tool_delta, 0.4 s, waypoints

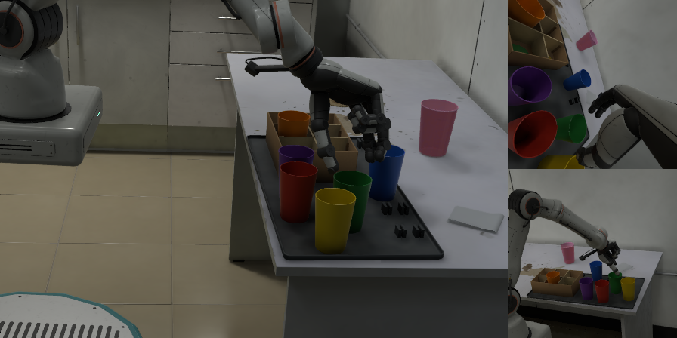R 223 587 1466, 27 89 -36, 80 0 60, 84, tips 21 14 177, 34 119 178, 9 119 178, -14 57 94, -30 56 84. Camera 739, 2 39 92, 100 -6 0

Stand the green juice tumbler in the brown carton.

R523502538500500500501t500500500i500499500m500499500r500500500l500500499
